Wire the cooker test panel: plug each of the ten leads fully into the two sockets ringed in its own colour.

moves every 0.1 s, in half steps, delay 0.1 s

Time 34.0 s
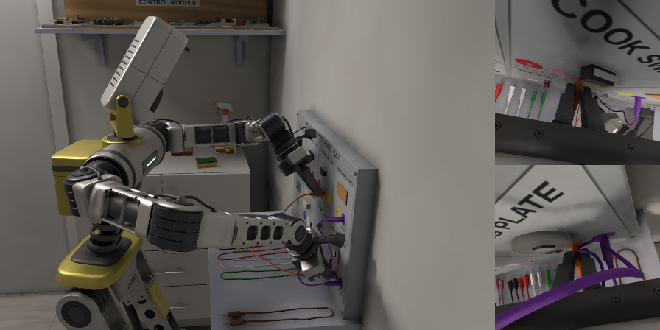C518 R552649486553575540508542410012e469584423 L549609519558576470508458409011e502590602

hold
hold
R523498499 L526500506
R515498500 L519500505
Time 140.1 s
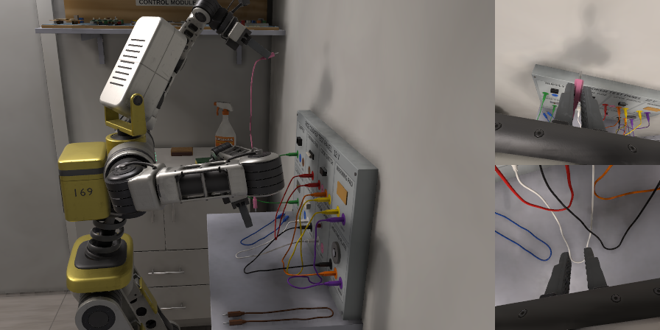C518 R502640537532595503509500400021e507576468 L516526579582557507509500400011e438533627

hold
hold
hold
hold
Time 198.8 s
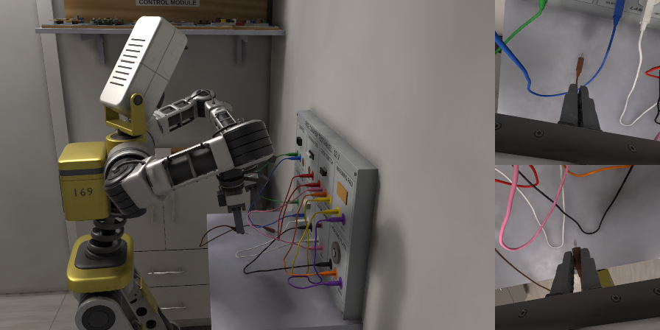C518 R496640526516599501509500400012e500558461 L513647577529596501504500400003e463572637

L538548502500500496500
L520526502
hold
hold
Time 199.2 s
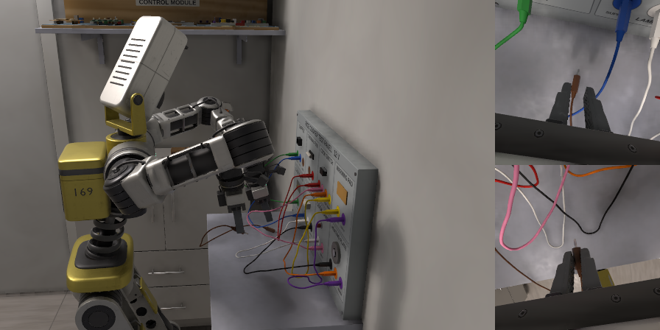C518 R496640527516599501509500400012e500558461 L520655576531595501504500400020e468578634

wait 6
R500502500
hold
hold
hold
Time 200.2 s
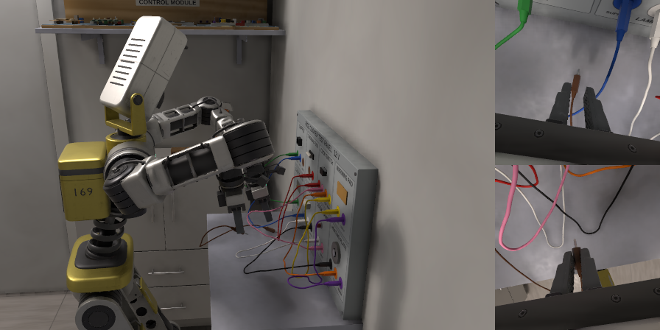C518 R496640527516599501509500400012e500558461 L520655576531595501504500400020e468578634

L503524503499502509500
L504544505499502518500
L506548504500502515500
L507538501499502507500
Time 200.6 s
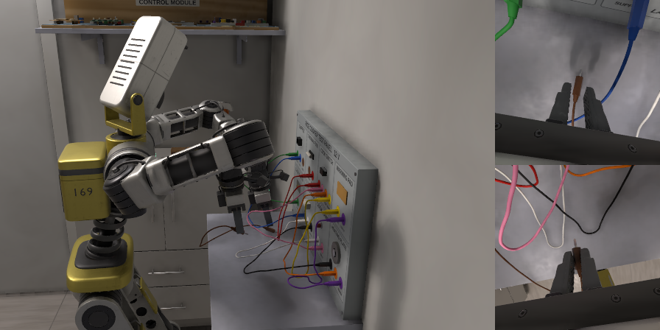C518 R496640527516599501509500400012e500558461 L520661577523597501503500400020e469581633

L504522500499500503500
hold
hold
L500500500500500500480
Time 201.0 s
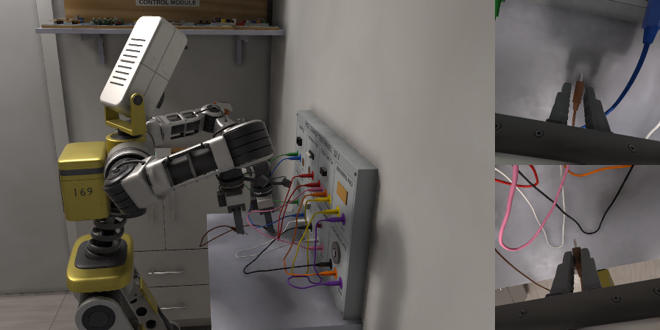C518 R496640527516599501509500400012e500558461 L521665577521598500502500400020e471585632

hold
hold
hold
L497496499
L491474499e496478502
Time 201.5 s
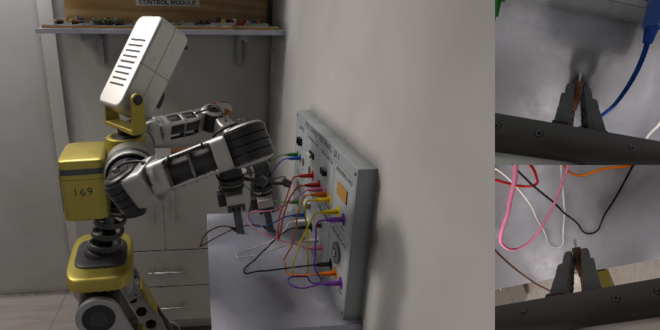C518 R496640527516599501509500400012e500558461 L521665577521598500502500400011e471585632

R500498500 L483450501
R500488504503500497500 L472430501498498496500
R503476512505500496500 L467418498497498493500
R506458521508500493500 L468410502494496490500
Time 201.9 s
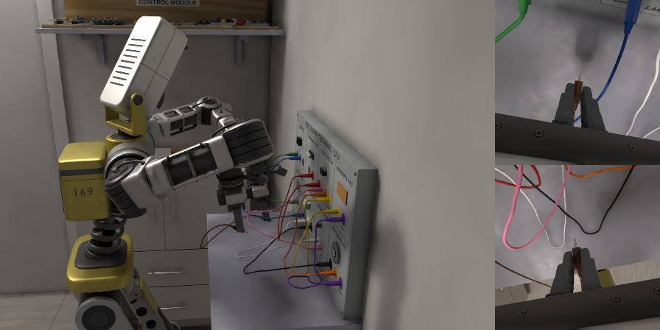C518 R496639527517599502509501400012e500557460 L517653577523597499503499400011e468578634

R512442530513502488500 L476406504490494487500e453458534
R521432541515502485500 L483402505487494484500e449462534
R526426548515502485500 L492400506487494484500e448466532
R530420552517502484500 L497402510485494485500e449474529
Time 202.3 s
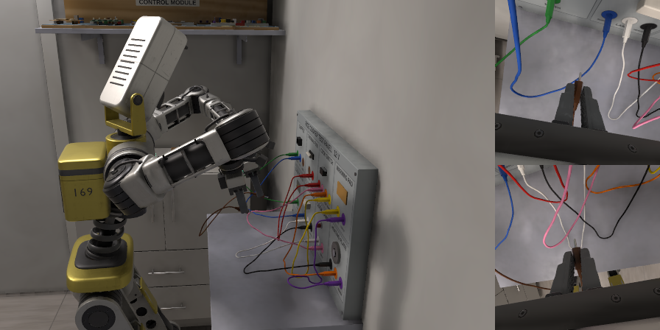C518 R500625535526596511509509401012e497553460 L512632578534594493507490401011e458570642

R534418555519504483500 L502402510483494485500e450480527
R534418557519504483500 L505400511483496485500e453484523
R537420558519502483500 L506404510483496485500e458488519
R550430558520504481500 L520416511482494483500
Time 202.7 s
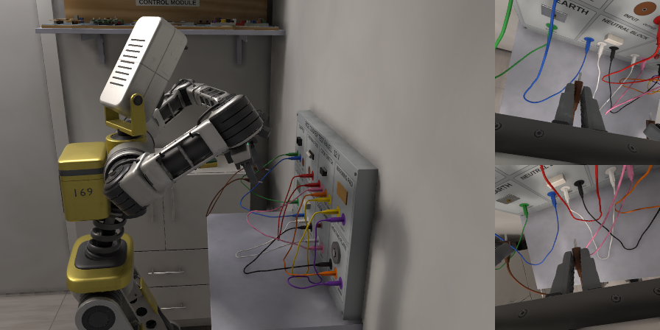C518 R507607547537590523508522403012e494547463 L512610580545588483508477403011e447565648

R565446558523506482500 L538432513482494483500
R578466554524506484500e508502520 L555458514482496483500
R585490549522504485500e515512520 L568486513483496485500
R580520536516504487500 L567516511487496488500
